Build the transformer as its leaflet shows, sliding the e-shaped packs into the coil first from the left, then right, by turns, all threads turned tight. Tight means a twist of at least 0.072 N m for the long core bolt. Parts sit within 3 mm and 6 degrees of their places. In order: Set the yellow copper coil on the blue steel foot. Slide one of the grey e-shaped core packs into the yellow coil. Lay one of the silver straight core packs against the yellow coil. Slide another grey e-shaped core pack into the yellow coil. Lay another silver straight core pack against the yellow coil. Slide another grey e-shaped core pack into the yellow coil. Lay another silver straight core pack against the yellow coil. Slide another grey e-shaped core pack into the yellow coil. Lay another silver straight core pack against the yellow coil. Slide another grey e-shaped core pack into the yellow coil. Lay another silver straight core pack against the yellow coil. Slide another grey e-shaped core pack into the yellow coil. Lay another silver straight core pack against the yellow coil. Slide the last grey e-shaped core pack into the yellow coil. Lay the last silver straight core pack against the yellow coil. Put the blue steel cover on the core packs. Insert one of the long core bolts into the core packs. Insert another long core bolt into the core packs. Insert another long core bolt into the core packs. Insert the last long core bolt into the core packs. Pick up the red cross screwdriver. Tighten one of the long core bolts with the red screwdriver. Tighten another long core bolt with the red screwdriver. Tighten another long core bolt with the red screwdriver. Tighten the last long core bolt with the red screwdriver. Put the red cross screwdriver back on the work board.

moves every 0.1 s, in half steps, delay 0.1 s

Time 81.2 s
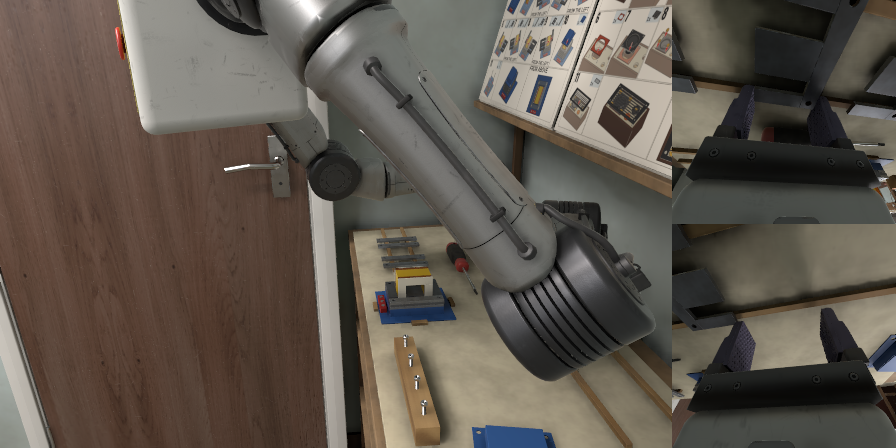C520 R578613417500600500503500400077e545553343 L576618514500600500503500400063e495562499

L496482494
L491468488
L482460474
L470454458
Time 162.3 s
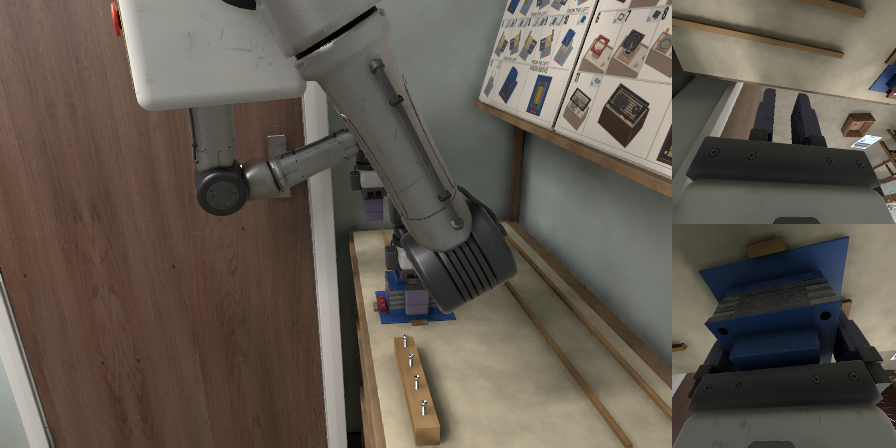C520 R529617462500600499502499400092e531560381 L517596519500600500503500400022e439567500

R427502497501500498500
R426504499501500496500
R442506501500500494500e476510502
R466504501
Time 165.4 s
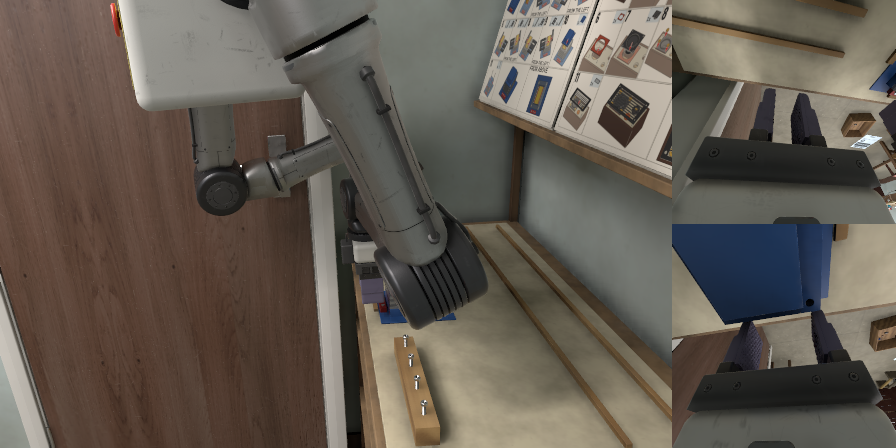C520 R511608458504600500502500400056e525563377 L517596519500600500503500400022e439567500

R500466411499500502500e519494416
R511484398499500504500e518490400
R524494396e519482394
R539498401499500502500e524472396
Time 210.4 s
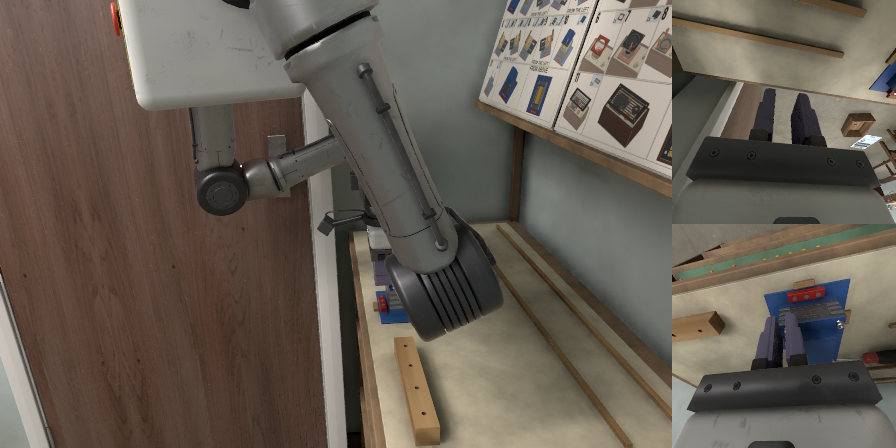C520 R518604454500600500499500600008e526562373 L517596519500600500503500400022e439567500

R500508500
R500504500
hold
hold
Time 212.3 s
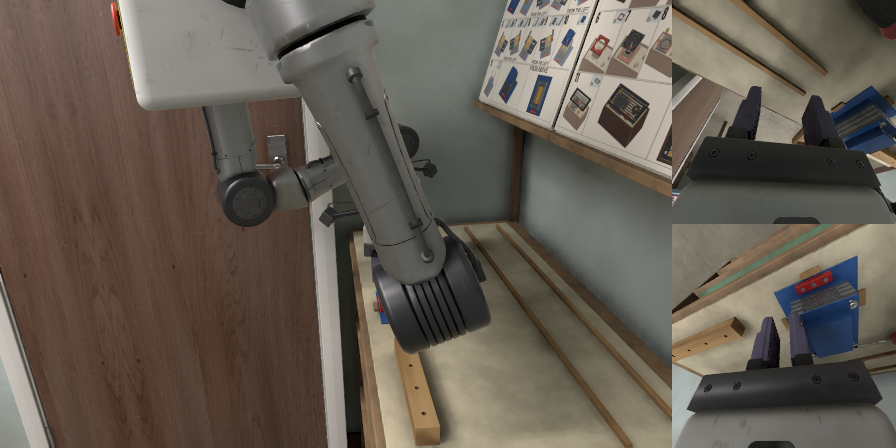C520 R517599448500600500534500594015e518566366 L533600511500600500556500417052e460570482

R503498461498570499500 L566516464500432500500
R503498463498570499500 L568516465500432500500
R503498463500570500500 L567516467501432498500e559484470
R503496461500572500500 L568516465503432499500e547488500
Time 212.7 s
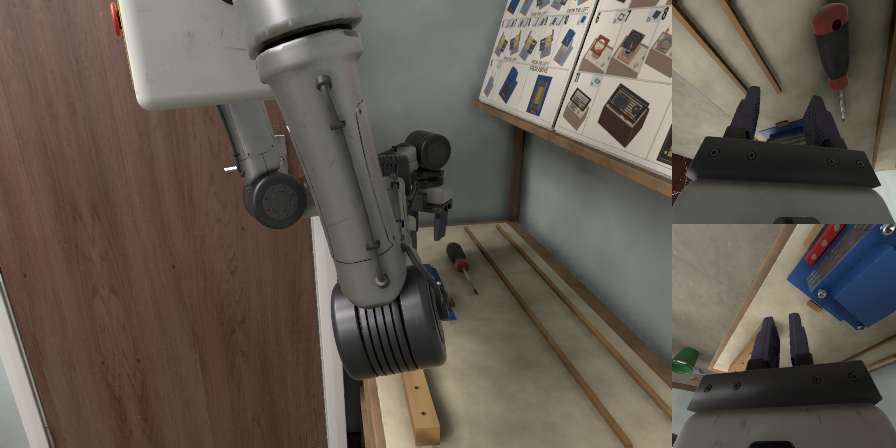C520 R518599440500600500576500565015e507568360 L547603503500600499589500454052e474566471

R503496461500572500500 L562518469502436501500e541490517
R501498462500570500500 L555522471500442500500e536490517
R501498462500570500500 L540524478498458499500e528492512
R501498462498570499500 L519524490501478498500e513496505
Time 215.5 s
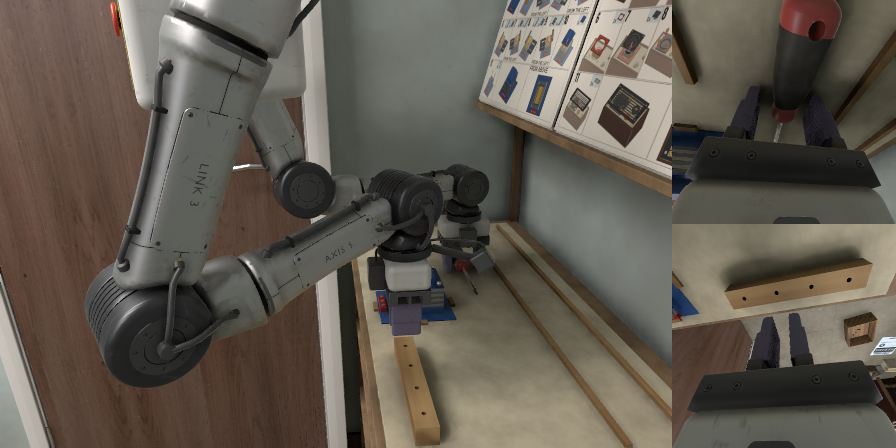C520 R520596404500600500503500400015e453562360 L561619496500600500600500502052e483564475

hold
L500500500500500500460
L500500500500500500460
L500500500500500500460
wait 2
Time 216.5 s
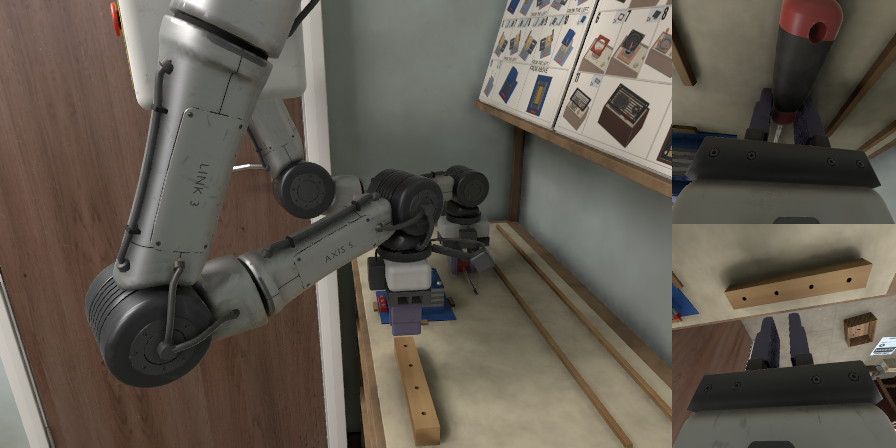C520 R520596404500600500503500400015e453562360 L561619496500600500600500502027e483564475

L500484500
L499472497
L499462496
L490464480
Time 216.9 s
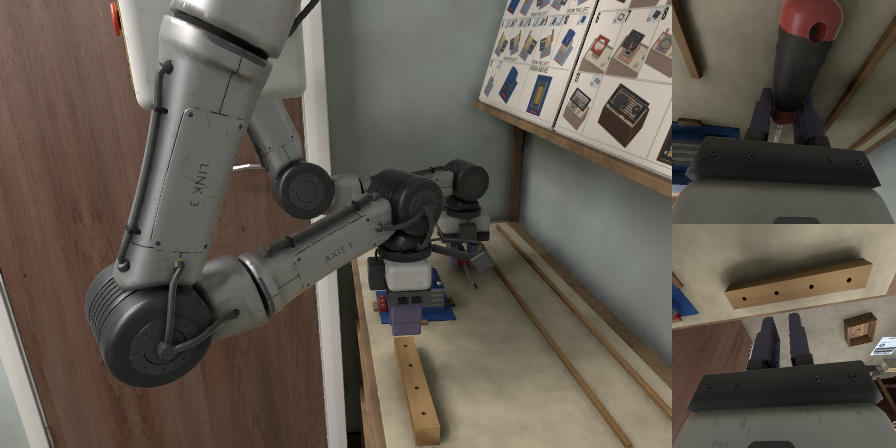C520 R520596404500600500503500400015e453562360 L561614496501600500600499502027e482564474

L476474455e469510487
R499500497 L466486439e457512489
L466496446e463510485
L479500463
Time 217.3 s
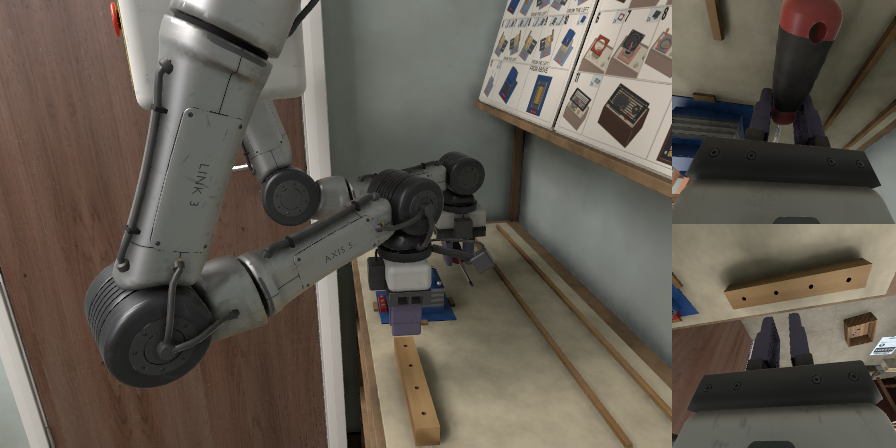C520 R520596404499600500503500400015e453562360 L555610486500600500600500502027e475566470

L491500482
hold
hold
hold
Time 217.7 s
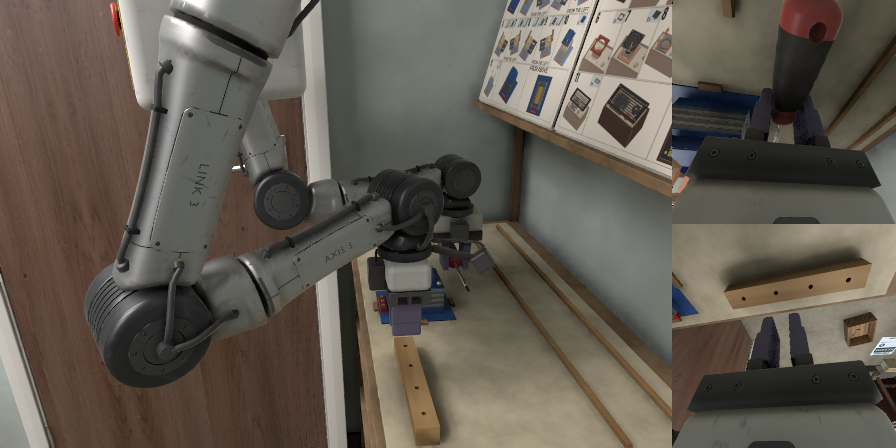C520 R520596404500600500503500400015e453562360 L554611483500600500600500502027e473567469

R500496500 L502496501
R500488500e495488507 L500488500e502488501
R500476500e496474505 L500476500e502474501
R499464502e497460501 L500464500e502462501
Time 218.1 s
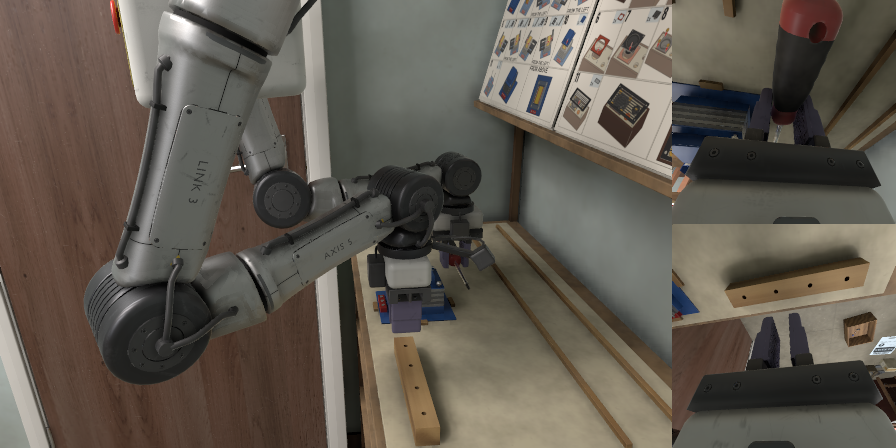C520 R520593404500600500503500400015e452560361 L554608483500600500600500502027e473564469

R500454500e500458500 L500454500e502456501
R502444501e501456503 L502442501e503454499
R502450501e501456503 L500448500e503456499
R500454500e500456500 L500452500e502456501
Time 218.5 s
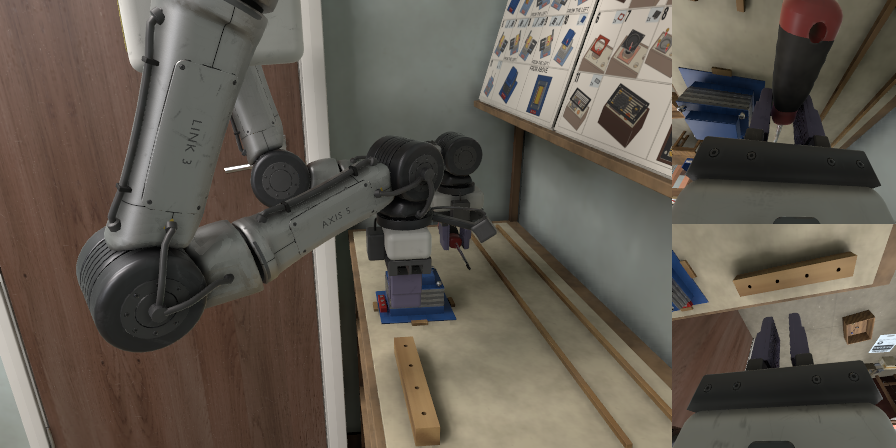C520 R520583404500600500503500400015e452551361 L554597483501600500600499502027e474555469

R498456499e500456500 L498456499e500456500
R498456499e500456500 L500456500e502456501
R500460500e500458500 L500460500e502456501
R500460500e500458500 L500460500e502456501
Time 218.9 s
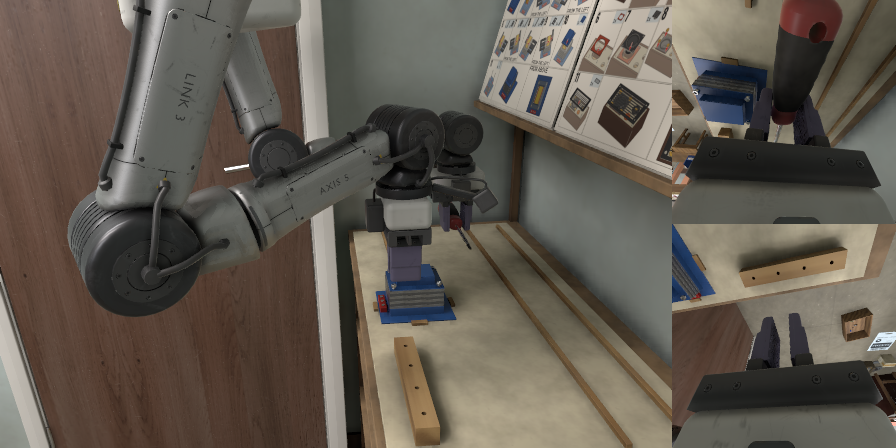C520 R520573404500600500503500400015e452541361 L554588483500600500600500502027e473546469

R500460500e500458500 L500458500e502456501
R500456500e500458500 L500456500e502456501
R500458500e500456500 L500458500e502456501
R500456500e500456500 L500456500e502456501
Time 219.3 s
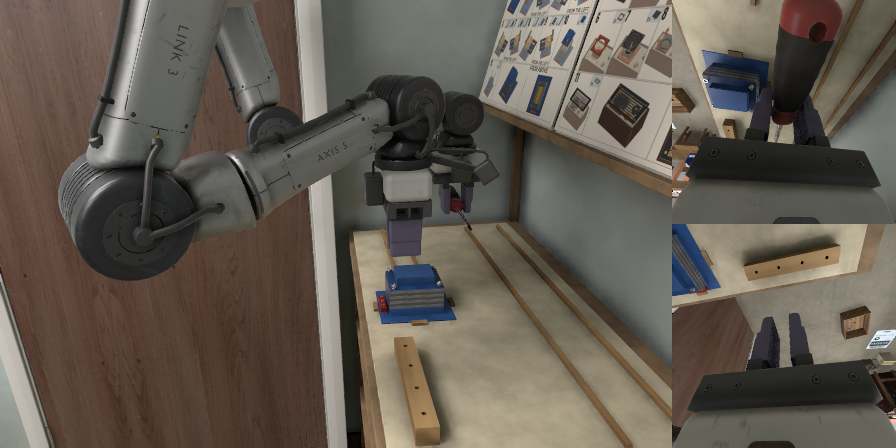C520 R520564404500600500503500400015e452532361 L554579483500600500600500502027e473537469

R500458500e500456500 L500458500e502456501
R500458500e500456500 L500458500e502456501
R500466500e499456497 L500464500e502456501
R500476500e499462497 L500474500e500464500
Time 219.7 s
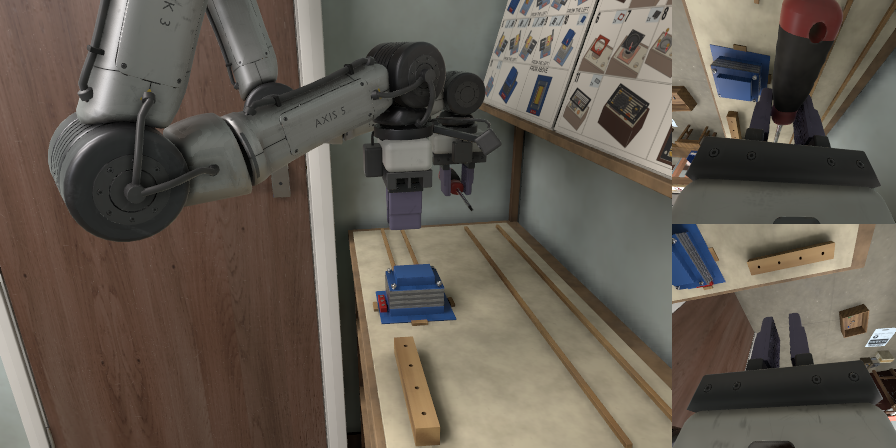C520 R520556404500600500503500400015e452523361 L554571483500600500600500502027e473528469

R500488500 L500488500
hold
hold
hold
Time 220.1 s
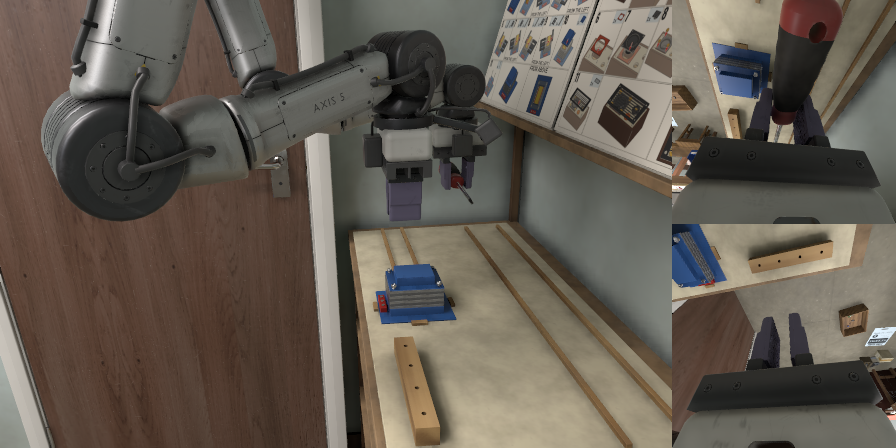C520 R520555404500600500503500400015e452521361 L554569483500600500600500502027e473525469

hold
hold
Le498500516
Le496504535
Le496504541
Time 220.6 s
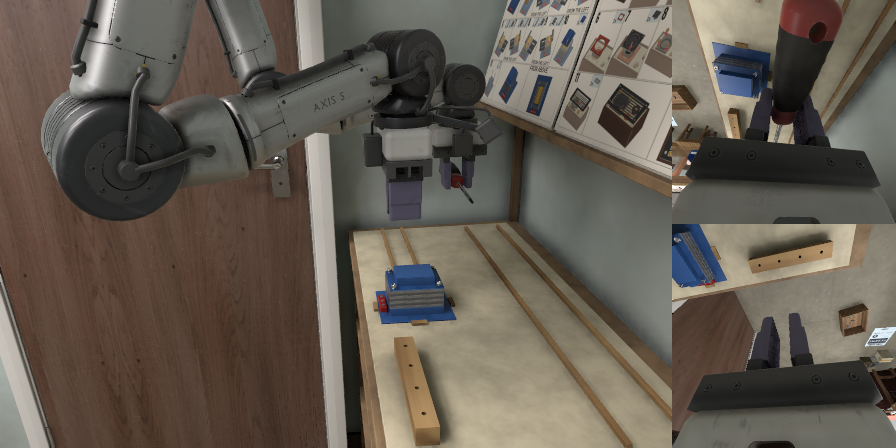C520 R520555404500600500503500400015e452520361 L554569483500600500600500502027e473526472

hold
hold
hold
hold
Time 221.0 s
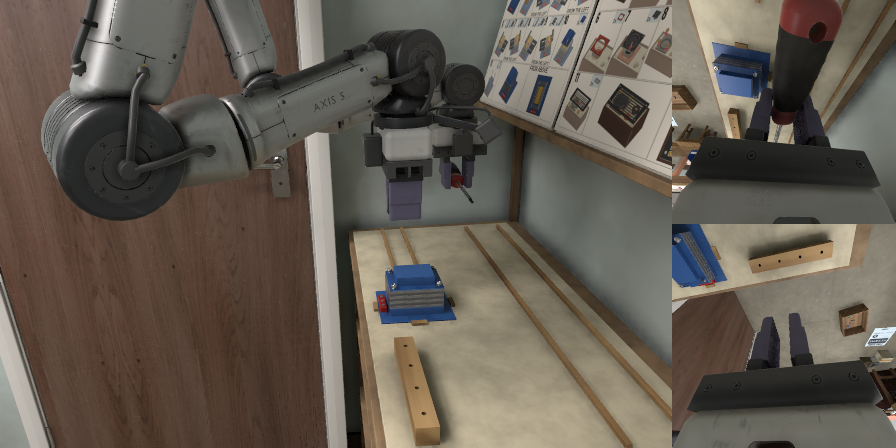C520 R520555404500600500503500400015e452520361 L554569483500600500600500502027e473526475

hold
B500501494
B500501479
B500500461
B500499447
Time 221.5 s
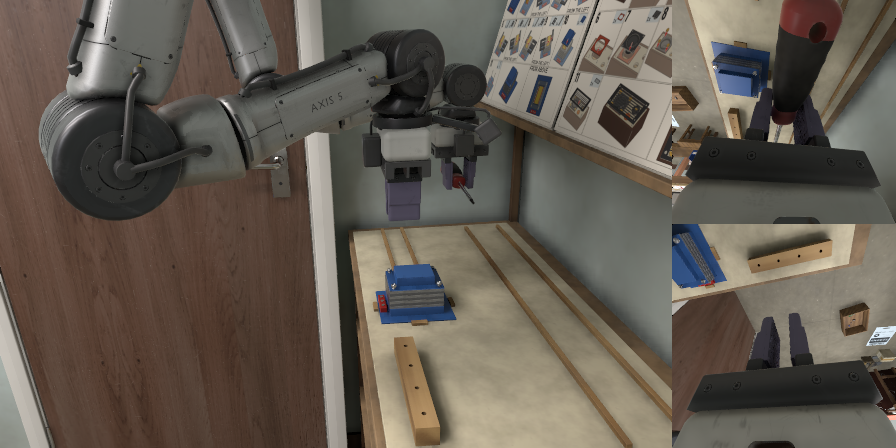C520 R519555402500600500499500400015e449520361 L556569480500600500600500499027e475526475

B500500444
B500500450
B500500466
B500500485
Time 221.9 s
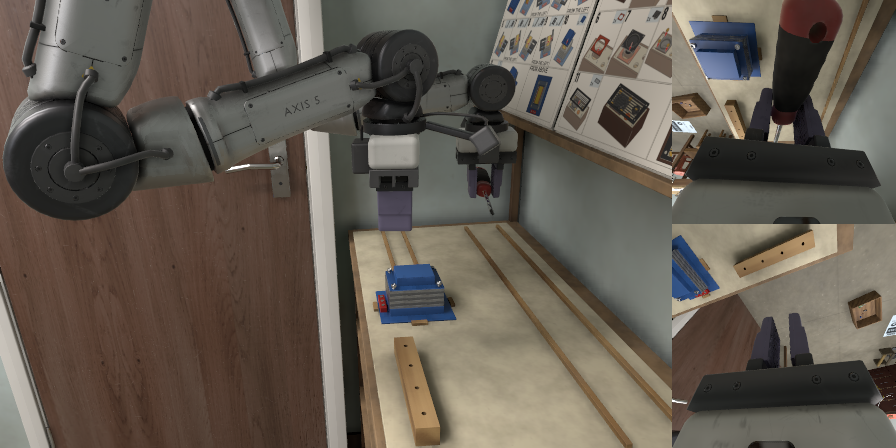C520 R516555394500600500484500401015e440520363 L564569465500600500599500484027e483526472

hold
hold
hold
hold
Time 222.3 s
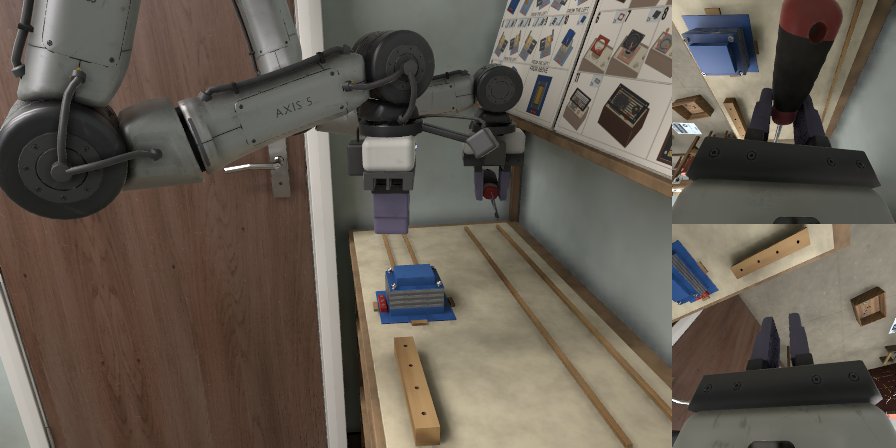C520 R515555393500600500483500401015e440520364 L564569464500600500598500482027e483526472

hold
L493500503503508494500
L487500506506516487500
L474500512511530477500
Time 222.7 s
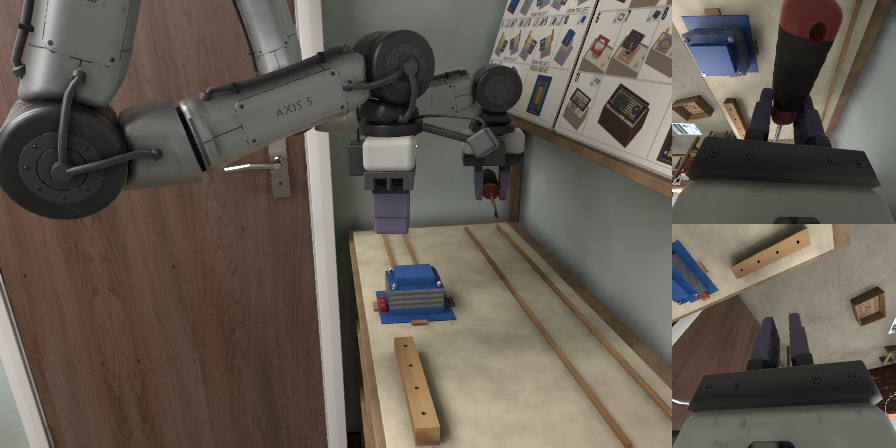C520 R516554393500600500483500401015e440520364 L564569464503600501598497479027e480527473

R499500504500500500535 L467500516514542470500
R504500517500502502500 L463502519517548464500
R507498537501504504500 L461502521520550460500
R515496569503508507500 L459502518520552460500
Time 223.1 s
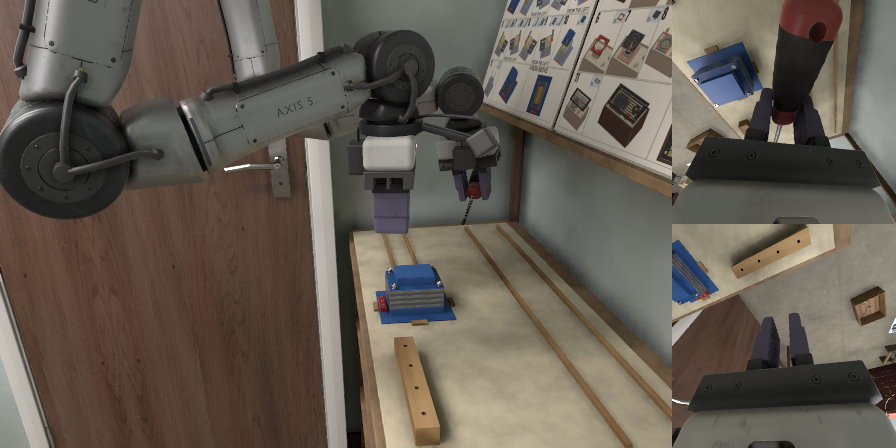C520 R516555395499600500482500402017e442521367 L557569467527596508584480450027e463529485

R519496594503510510500 L457504516518552460500e415486589
R524494613505512511500e559514571 L459506516518552460500
R526494619504514513500e581520540 L459510516520552460500
R526494617504514513500e598522522 L458514514520552460500
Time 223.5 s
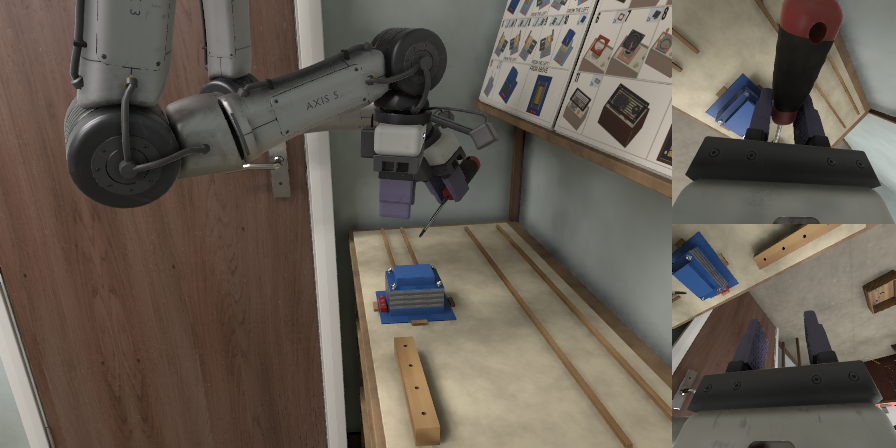C520 R520554415492600503475501403050e454524380 L548570471556583505551470420027e446525503

R523494608504512513500e596516518 L460512511517550462500
R514496571e561508513 L475508509510532475500
Re524502503
L501500496
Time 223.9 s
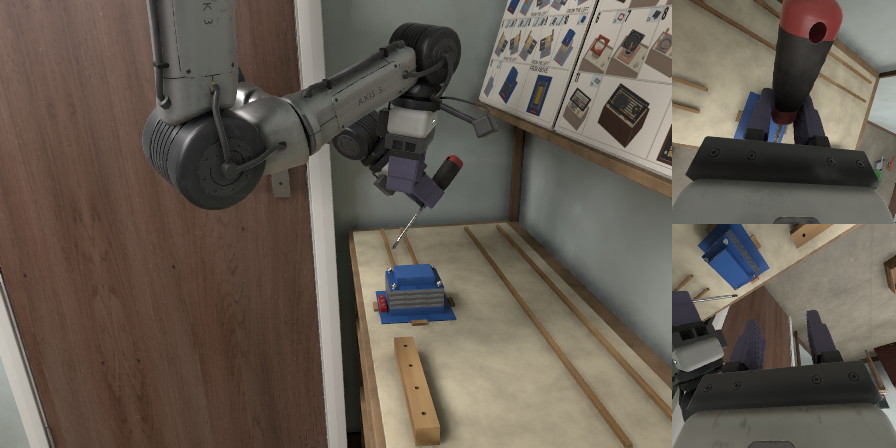C520 R524553434485599506468501405050e467526383 L542573473573569494520471406027e438520513

hold
R502500502502502500500
Re524508473
Re550514446
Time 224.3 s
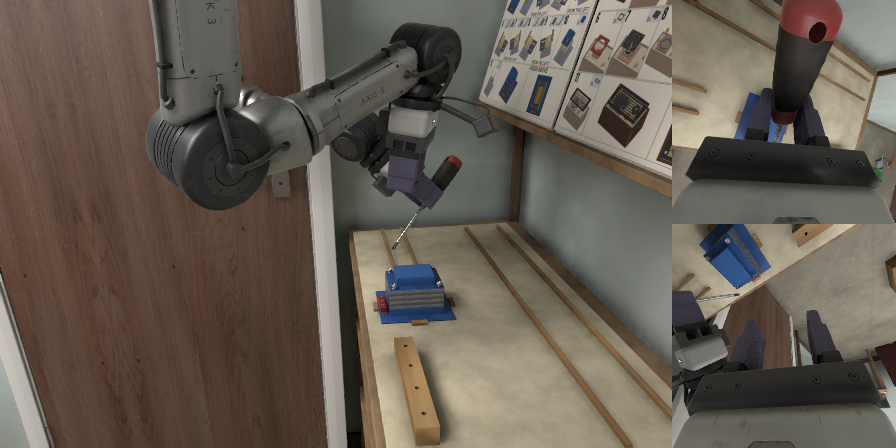C520 R524553433485599507467501406050e469527381 L541573473572569494520471407027e438520513

Re564512434
Re568508437
Re569502439
Re573498444
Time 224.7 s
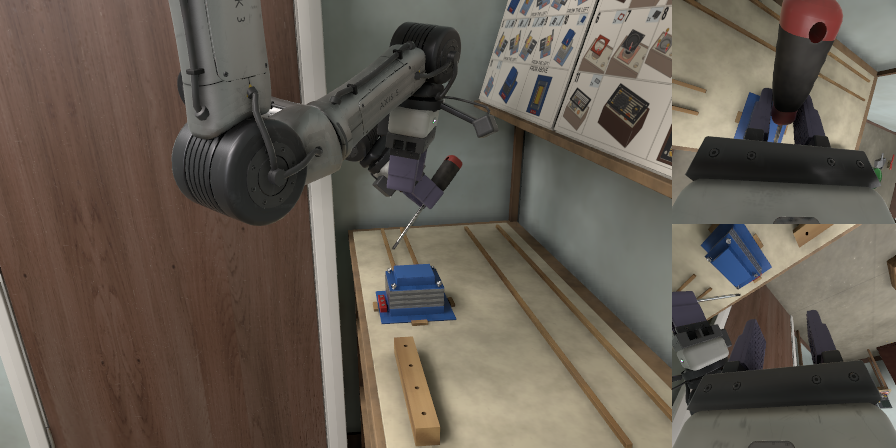C520 R524553433485599506467501405050e482529368 L542573473572569494520471407027e438520513

Re574492448
Re578488450
Re579484455
Re581480459
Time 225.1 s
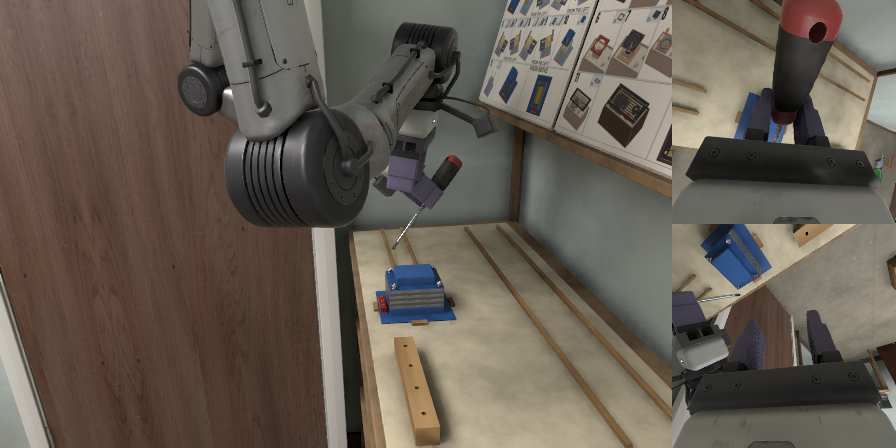C520 R524553433486599506467501406050e499526358 L542573473572569494520471407027e438520513

R500500500e580474465
Re581468469
Re583464473
Re582460479
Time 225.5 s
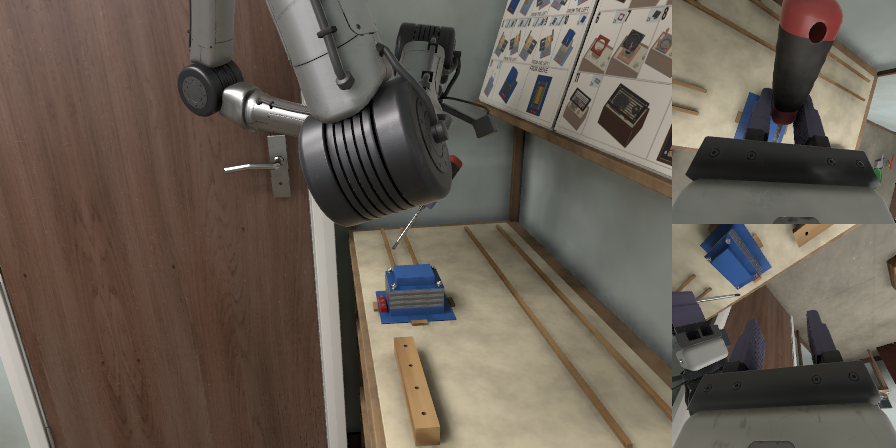C520 R524553433486599506467501406050e515520351 L542573473572569494520471407027e438520513

Re579456485
R502498514502500502500e578454503 L495502503503506496500
R512496556503506507500e560472547 L479510507511526481500
R520494600505510511500e532492589 L462518513517544466500
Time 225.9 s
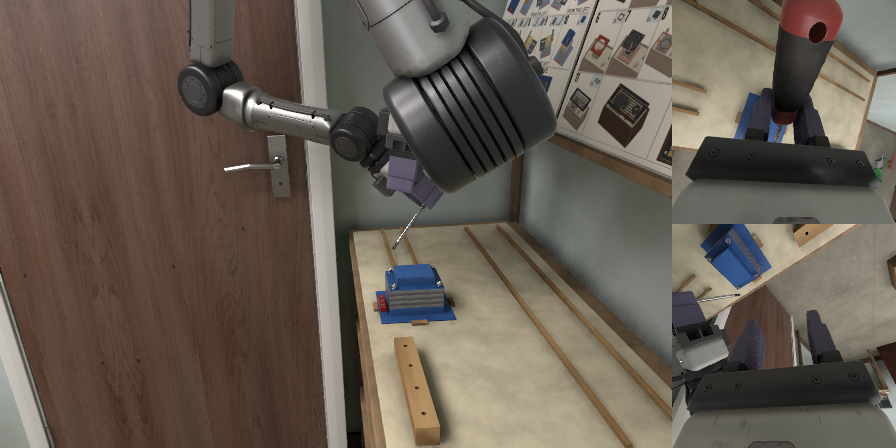C520 R524553435485599507467501406050e531512353 L541573473574567492516471406027e437519515

R521494622504512513500e511500611 L451524515520552460500
R521494606504512513500e502498599 L456522510517546464500
R516496561 L473514502509528479500
L490504499
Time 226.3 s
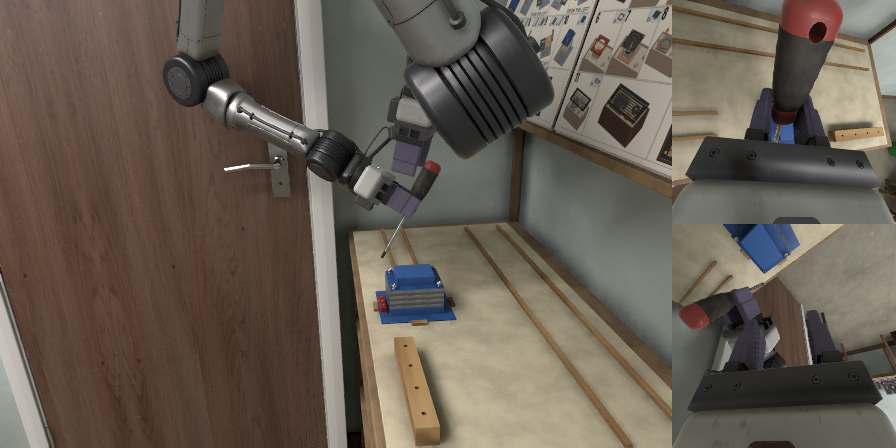C520 R529552458477597511459500409050e532512372 L532578476583549474478485404027e428515516

hold
hold
R508500544501506504500 L483510504508518487500
R515502581503510508500 L467518507514536474500
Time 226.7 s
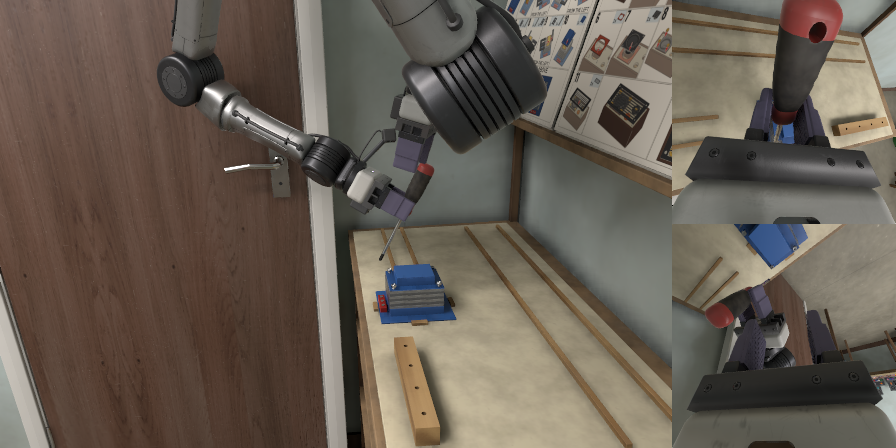C520 R529552458477597511458501409050e532512374 L532578475583547471475486404027e427515515

R510510584503508508500 L462520511514534474500
R504522557501506504500 L475514507509524481500
R500526526 L490506499503512490500
R496522512
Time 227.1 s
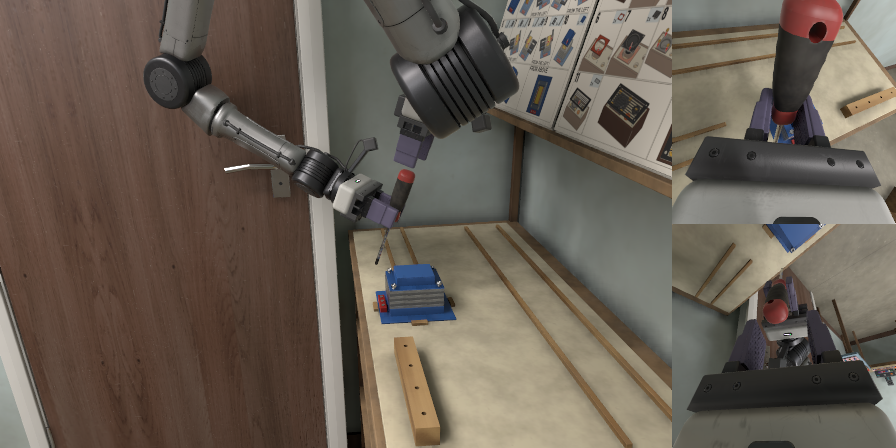C520 R531555473473595514453500412050e530510387 L526581477582537457454500411027e423515509

L500500500
hold
hold
hold
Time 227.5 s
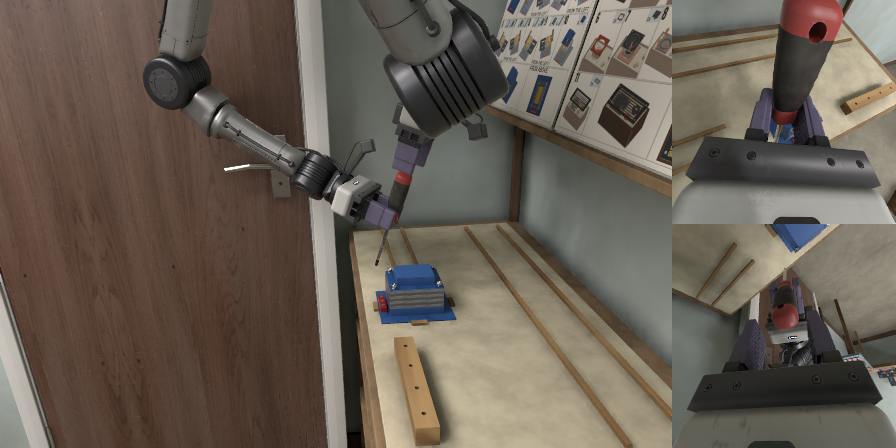C520 R531557474473595514453500412050e529511387 L525581477582536456453500412027e423515510

R496514501500500502494
R492528503
R487544506
R485552508e486504512
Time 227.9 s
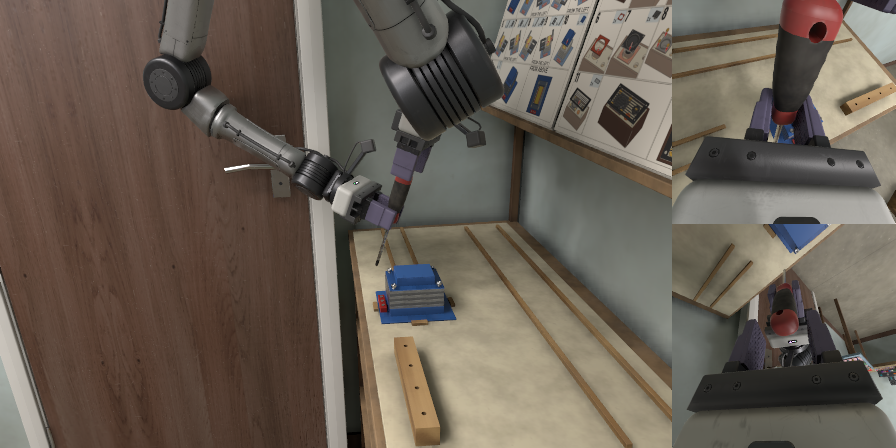C520 R529562475472595514453499412050e527512388 L525581477582536456453500412027e423515510

R485548508
R489538507
R493526505500498500500
R495516503
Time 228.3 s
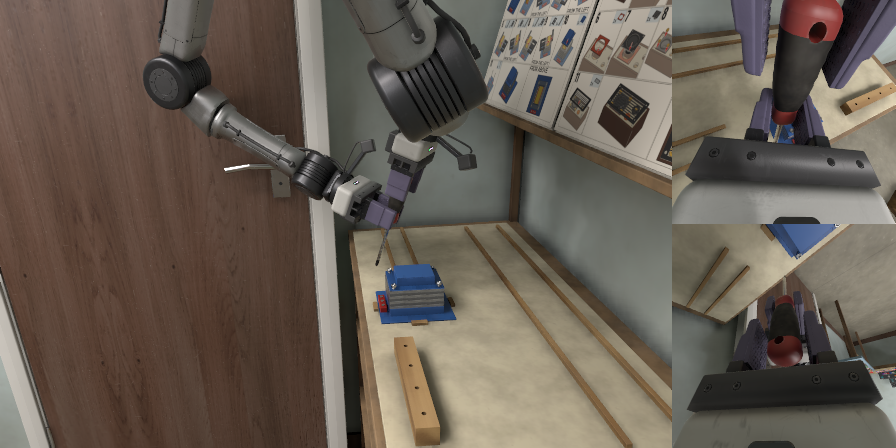C520 R527570476472595514454499411044e524512391 L525581477582536457453500412027e423515509

hold
hold
R500500500500500500460
R500500500500500500460
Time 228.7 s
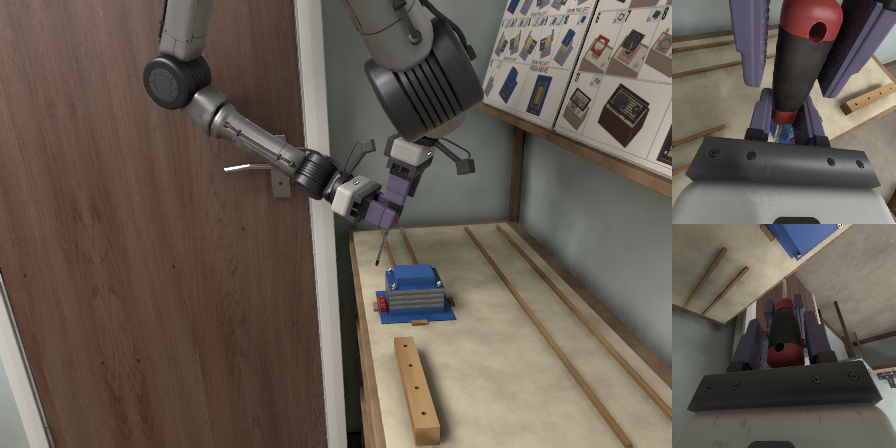C520 R526571476472595514454499411044e524513391 L526581477582536456453500412027e423515509

R500500500500500500460
R500500500500500500462
hold
hold
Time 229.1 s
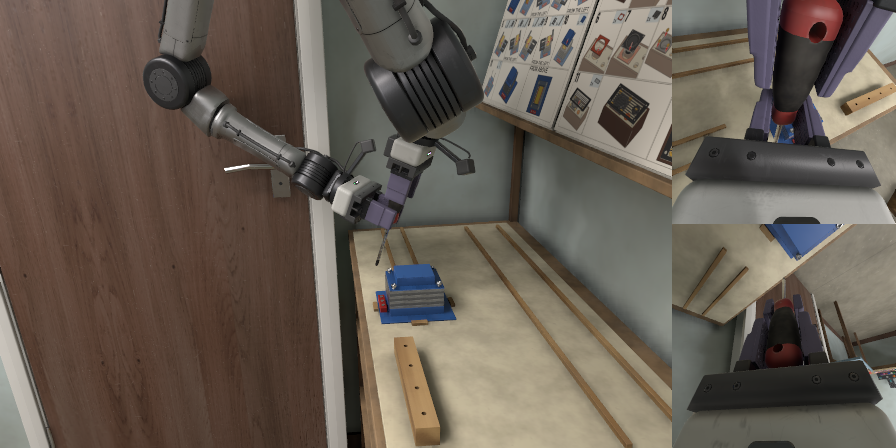C520 R526571476472595513454499411033e524513391 L526581477582536457454499411027e423515509

hold
hold
hold
hold
L500500500500500500518
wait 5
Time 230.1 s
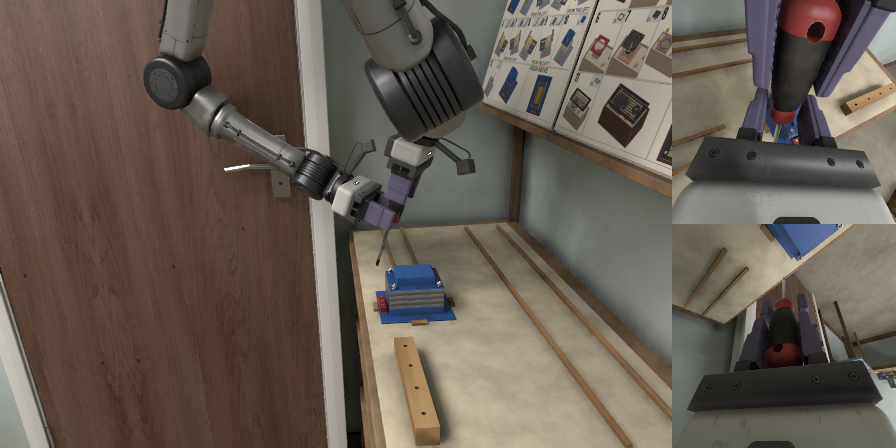C520 R526571476472595514454499411033e524512391 L526581477582536457454499411045e423515509

hold
L500500500
L493498503
L485492508
L472488514
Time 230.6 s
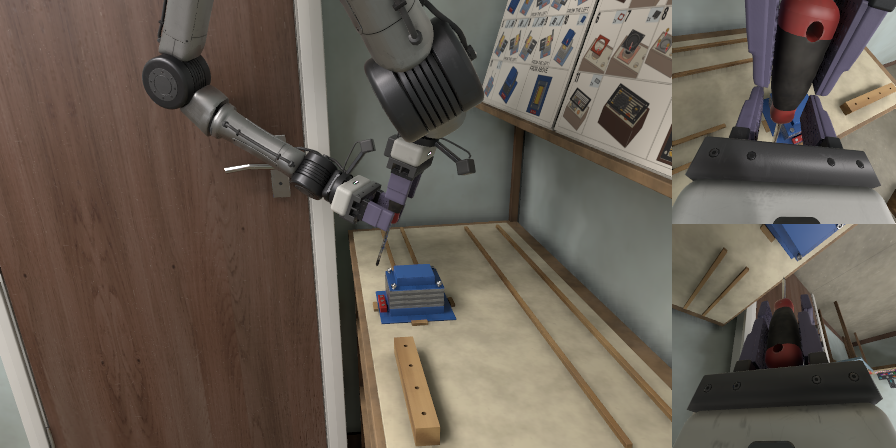C520 R526571476472595514454499411033e524513391 L524581477582536457454499411045e422515510

L461482521
R503482508500478500500 L458482522
R509448525500434500500 L467484520
R515438536501402496500 L482490514500502498500
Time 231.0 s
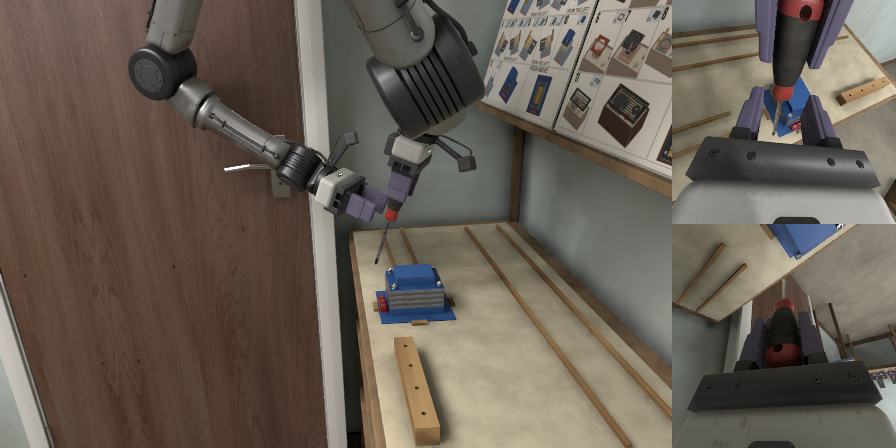C520 R527567478470595508473499404033e527509396 L516577481582537457454499411045e415510512

R517460535501390492500
R514486518502390488500 L496500499500500500500
R516494504506390485500e523458538 L498500498
R520494489510392483500e534470505
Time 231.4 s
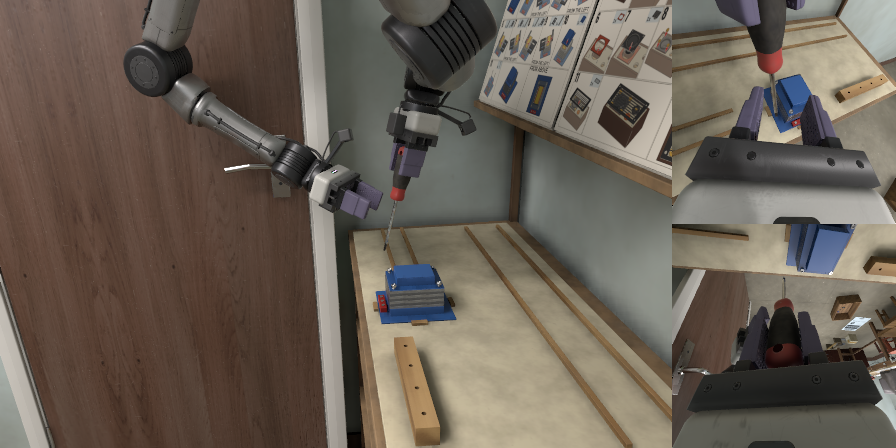C520 R530562483480597489550500413033e532498409 L515577482582536456453500412045e414509512

R524494473514392484500e542478476
R525496463518392488500e549482454
R530498458519390493500e555480443
R534498458516390498500e555476443
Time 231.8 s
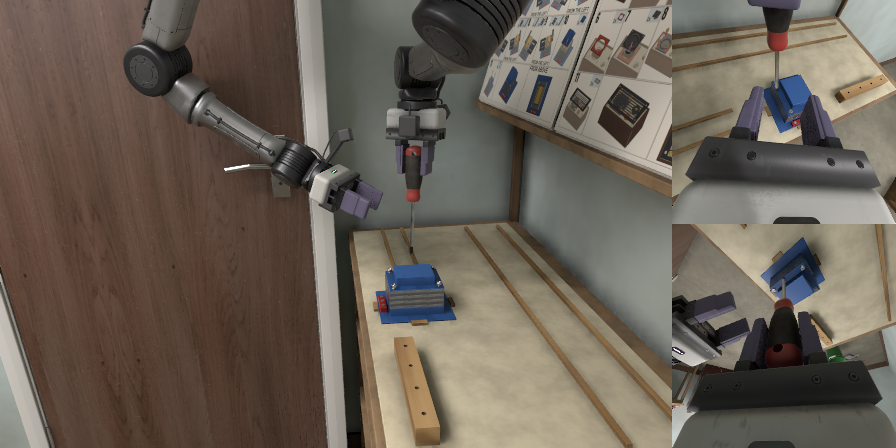C520 R536561476498600492597500474033e542494401 L515577482582536456453500412045e414509512

R533498464514390500500e547472450
R526498475510390501500e539470467
R514498486506392503500e530468488
R507498497502392502500
